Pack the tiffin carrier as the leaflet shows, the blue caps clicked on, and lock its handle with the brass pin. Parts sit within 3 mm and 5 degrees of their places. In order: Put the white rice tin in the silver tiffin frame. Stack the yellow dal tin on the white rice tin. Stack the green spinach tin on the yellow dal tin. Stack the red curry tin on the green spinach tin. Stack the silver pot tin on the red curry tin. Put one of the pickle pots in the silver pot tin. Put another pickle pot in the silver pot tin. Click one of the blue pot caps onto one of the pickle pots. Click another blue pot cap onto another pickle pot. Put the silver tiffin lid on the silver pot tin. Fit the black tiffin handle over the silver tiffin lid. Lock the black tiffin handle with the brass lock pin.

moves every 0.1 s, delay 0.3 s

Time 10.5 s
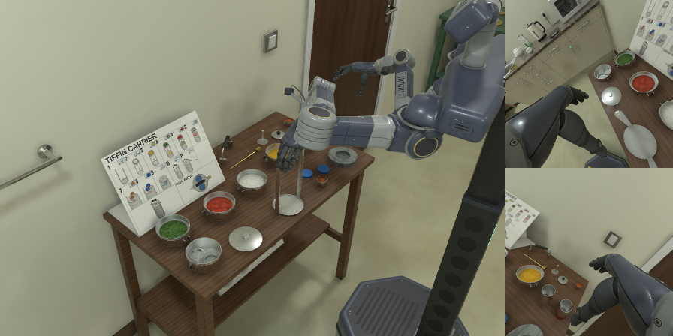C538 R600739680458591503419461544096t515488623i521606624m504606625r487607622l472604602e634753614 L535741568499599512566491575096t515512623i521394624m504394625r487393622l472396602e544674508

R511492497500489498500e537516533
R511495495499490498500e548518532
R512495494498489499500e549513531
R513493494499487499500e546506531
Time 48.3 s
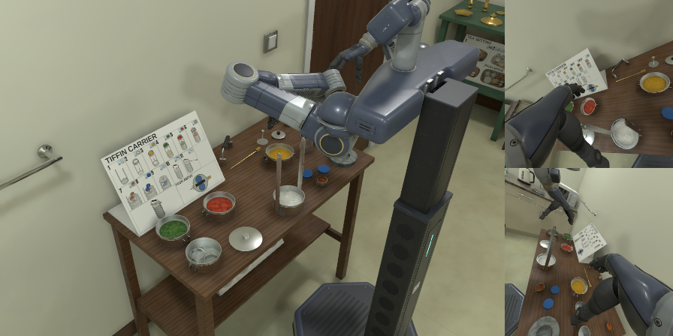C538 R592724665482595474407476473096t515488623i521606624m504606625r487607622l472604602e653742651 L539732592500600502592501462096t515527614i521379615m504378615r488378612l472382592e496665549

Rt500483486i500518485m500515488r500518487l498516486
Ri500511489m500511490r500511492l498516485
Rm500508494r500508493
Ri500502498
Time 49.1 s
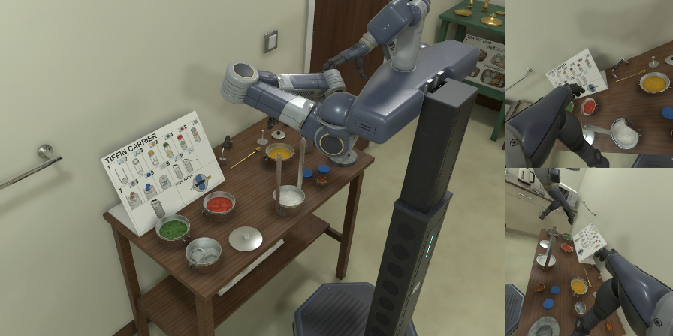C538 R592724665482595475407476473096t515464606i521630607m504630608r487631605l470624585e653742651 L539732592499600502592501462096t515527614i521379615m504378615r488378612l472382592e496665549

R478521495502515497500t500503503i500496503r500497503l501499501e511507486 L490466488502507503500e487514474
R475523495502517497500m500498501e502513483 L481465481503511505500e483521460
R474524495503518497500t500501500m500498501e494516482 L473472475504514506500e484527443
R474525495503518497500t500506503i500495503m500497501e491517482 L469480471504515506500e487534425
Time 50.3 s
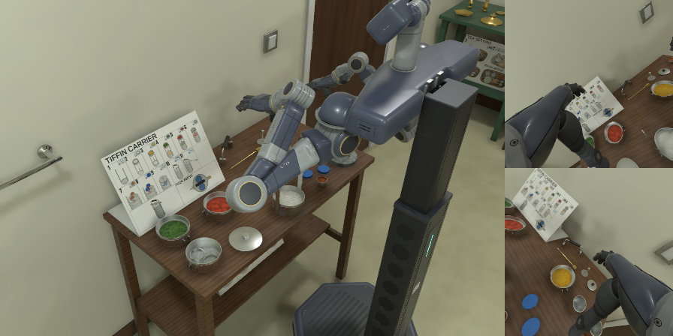C538 R562754662485599494409489539096t515472613i521622613m504623614r487624611l471620590e646757631 L508710566485596523559527424096t515527614i521379615m504378615r488378612l472382592e508718478

R475526498501517496500 L470519474506515505500e539552529
R474526497500518496500 L472524474506515505500
R474526497500518496500 L473527475507515504500
R475525497500517496500 L477524479506513503500
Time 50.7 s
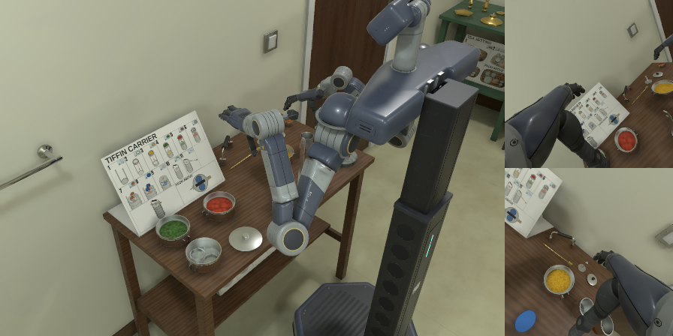C538 R550766661490599498422493562096t515471613i521623613m504623614r487624611l471620590e639759629 L493716554485592537539540417096t515527614i521379615m504378615r488378612l472382592e531746484

R475525498500517497500 L484517484504509503500
R476527498500517497500 L491510491502505502500
R479531498500517497500 L497504496500502501500
R484531499500513498500
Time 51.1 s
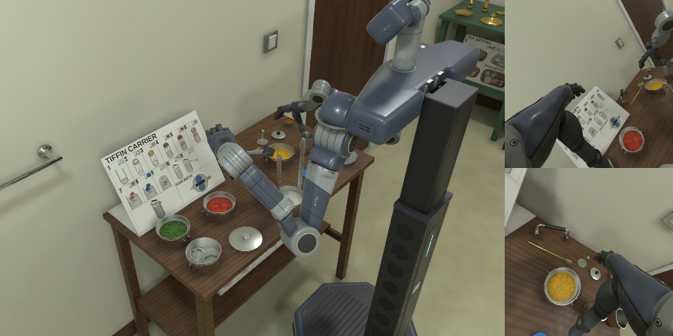C538 R538777660496600500441498580096t515471613i521623613m504623614r487624611l471620590e629758634 L483726546489587549520550416096t515527614i521379615m504378615r488378612l472382592e538753490

R492526500500508499500
R499517499500504500500e496499501
R502507499500502500500e500499502
hold
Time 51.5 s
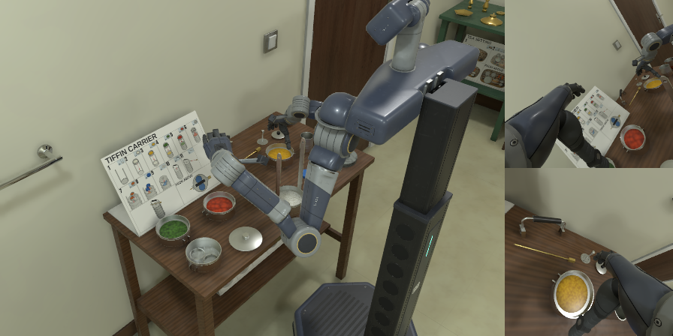C538 R531791660500600500458500591096t515471613i521623613m504623614r487624611l471620590e620756634 L482727545490587549518550415096t515527614i521379615m504378615r488378612l472382592e538753490

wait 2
R501499500
L502499500
R502498500 L503498501
hold
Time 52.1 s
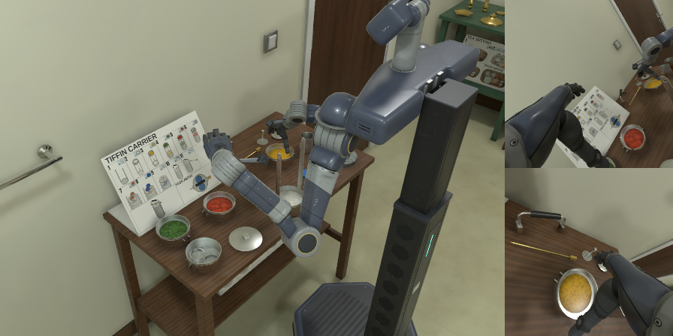C538 R531793659500600500459500591096t515471613i521623613m504623614r487624611l471620590e620756635 L482727545490587549518550415096t515527614i521379615m504378615r488378612l472382592e538753490

hold
L502499500
hold
R501501500
R501510500
R502521501
R502527501
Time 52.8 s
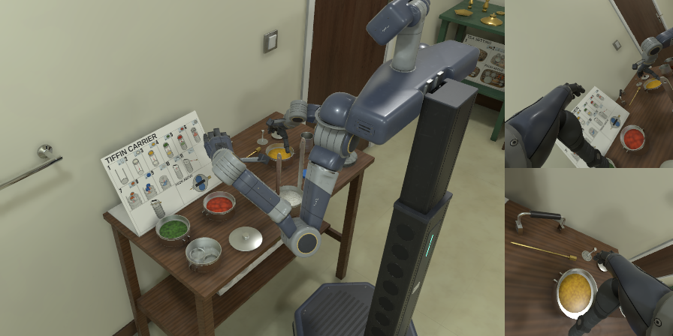C538 R531792660500600500459500591096t515471613i521623613m504623614r487624611l471620590e620756635 L482727545489587549518550415096t515527614i521379615m504378615r488378612l472382592e538753490

R501528500
R501522499
R501514500
R501507500
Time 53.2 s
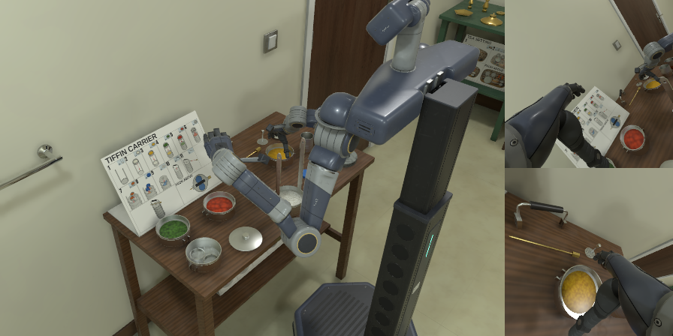C538 R531802660500600500459501591096t515471613i521623613m504623614r487624611l471620590e621757632 L482727545490587549518550415096t515527614i521379615m504378615r488378612l472382592e538753490

hold
hold
Rt500502501i500495503m500496503r500495503l501496504
Rt500503502i500494504m500495504r500494504
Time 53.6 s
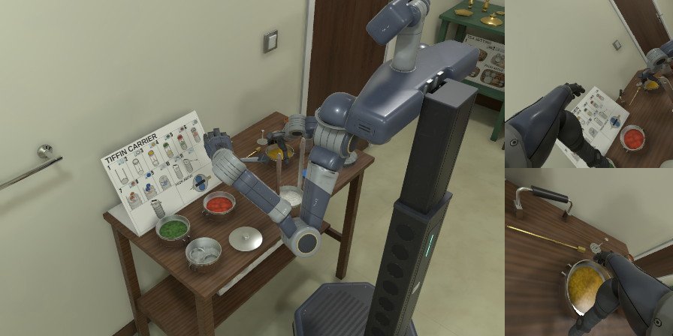C538 R531808660500600500459500591096t515471613i521623613m504623614r487624611l471620590e622758631 L482727545490587549518550415096t515527614i521379615m504378615r488378612l472382592e538753490

Ri500495504m500495504r500495504l500495504
Ri500496503m500495503r500496503l500495504
Rt500502501i500495503m500495503r500495503l500496504
Rt500503502i500494503m500495503r500495503l500496504
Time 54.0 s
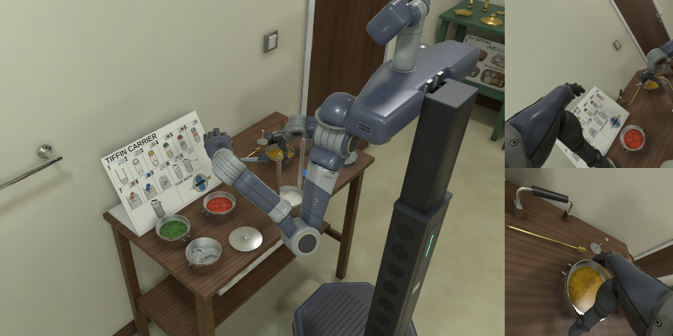C538 R531808660500600500459500591096t515474615i521617617m504618618r487618615l472615594e622758631 L482727545490587549518550415096t515527614i521379615m504378615r488378612l472382592e538753490

Rt500504502i500499500m500496503r500495503l500495503
Rt500504503m500496503r500496503l500493505
Rt500504503m500495503r500495503
Rt500504502i500502499m500499500r500495502l500496503
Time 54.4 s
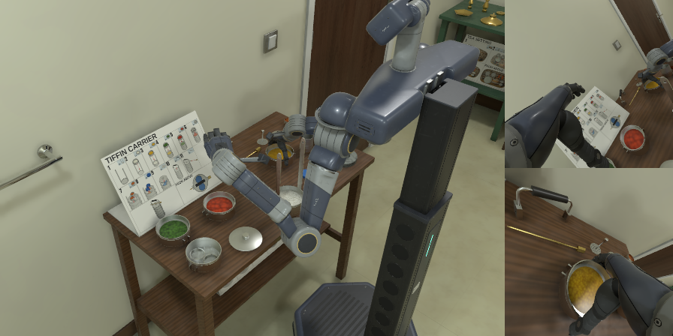C538 R531807660500600500459500591096t515478617i521613620m504612622r488612619l472609599e622758631 L482727545490587549518550415096t515527614i521379615m504378615r488378612l472382592e538753490

Rm500498500r500497501l500499501
Rt500510503i500497501m500495501r500499500l500501499
Rt500518505i500491504m500491502r500497501
Rt500524505i500488504m500489502r500496501
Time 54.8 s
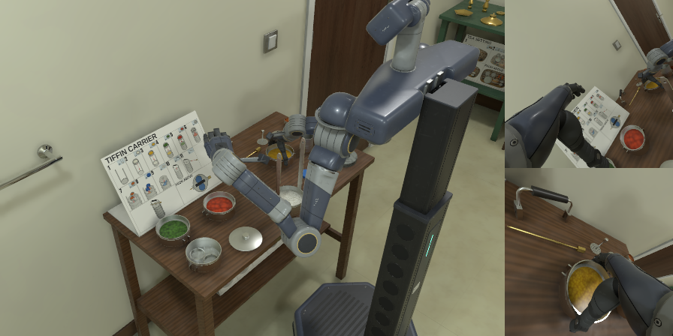C538 R531807660500600500459500591096t515481619i521615618m504611623r488608621l472604603e622758631 L482727545490587549518550415096t515527614i521379615m504378615r488378612l472382592e538753490

Rm500487502r500494502
Rt499521504
hold
Rt498521503r501493502
hold
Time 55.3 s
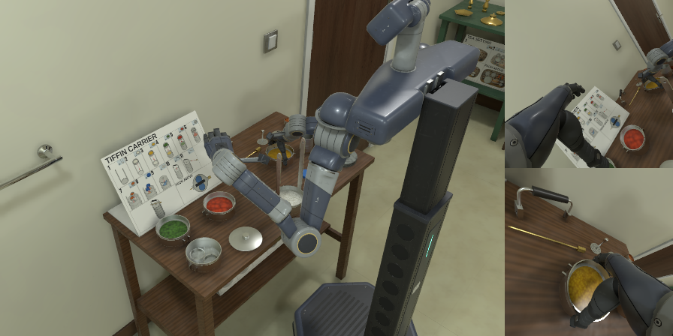C538 R531807660500600500459500591096t517486621i521612620m504611623r487608621l472602604e622758631 L482727545490587549518550415096t515527614i521379615m504378615r488378612l472382592e538753490

R501498501t496520503m501486502
R501490501
R501477499500499501500
R501462495500498501500t495518502e499496508
R502451492500497500500e496494511
R502447488501496500500e494493511
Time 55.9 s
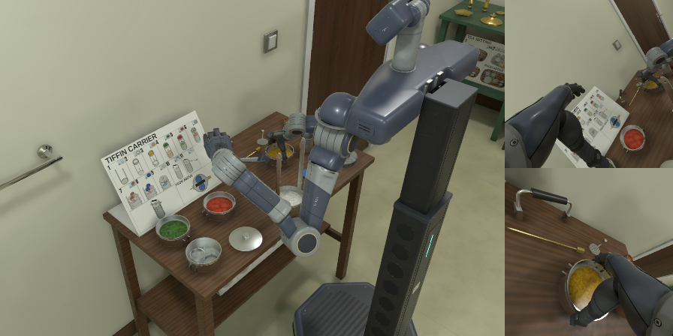C538 R531803660500600500459500591096t517487622i521612619m504612623r487609621l472602604e622758631 L482727545490587549518550415096t515527614i521379615m504378615r488378612l472382592e538753490

R502448485500494500500e491492512
R502449484500493500500t494516502i499489504m501483503r502490502e488490513
R502449484500494500500e485488515
R502448483500494500500e481485516
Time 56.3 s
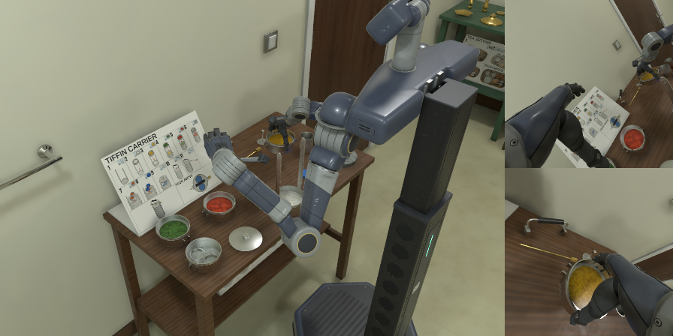C538 R532781655499600500453500588096t517489623i521613619m504614623r487610621l472602603e620755636 L482727545489587549518550415096t515527614i521379615m504378615r488378612l472382592e538753490

R503448483500494499500t493516501r502491502e478483516
R503448483500493499500e475480515
R502450483500493500500e474478514
R502456482500494500500e475479511
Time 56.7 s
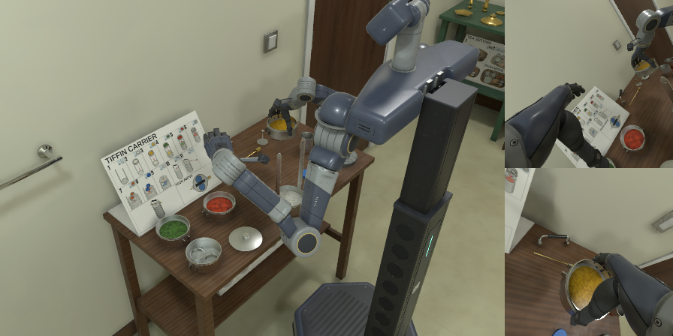C538 R532759648500600500445500584096t516488622i521613619m504613623r487609621l472602603e612749642 L482727545490587549518550415096t515527614i521379615m504378615r488378612l472382592e538753490

R502461481500495500500t494514502i499488504m500482503e479470520
R502465476500494500500e485448539
R504472466500494500500e486435541
R506481457499494500500e482440525
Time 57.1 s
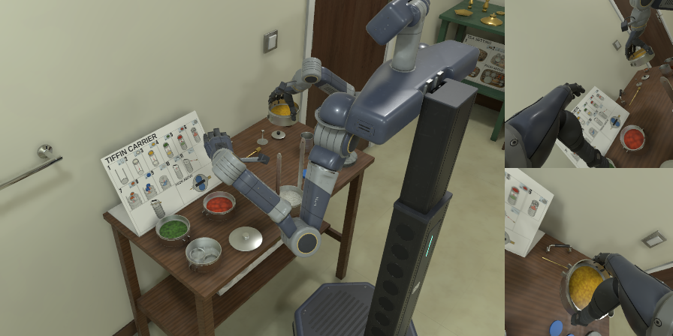C538 R533740639500600500437500578096t515488622i521613619m504613623r487610620l472603603e602739649 L482727545490587549518550415096t515527614i521379615m504378615r488378612l472382592e538753490

R506490450499494499500t497515502i499490503e476454508
R506496447499493499500e473464497
R505499447500493500500e471469490
R505500448500494500500e469466485
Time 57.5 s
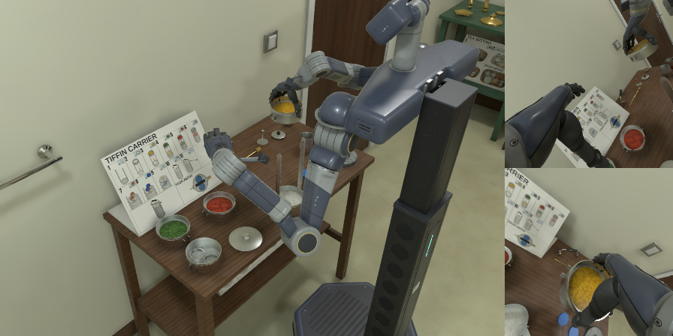C538 R534732622500600500430500572096t513487622i521611620m504612624r487609621l472603603e594714660 L482727545490587549518550415096t515527614i521379615m504378615r488378612l472382592e538753490

R506500448499494500500e469462480
R505500455499495500500e474465480
R504504469499496500500t498515502r502491502e483476483
R503505483e492485492
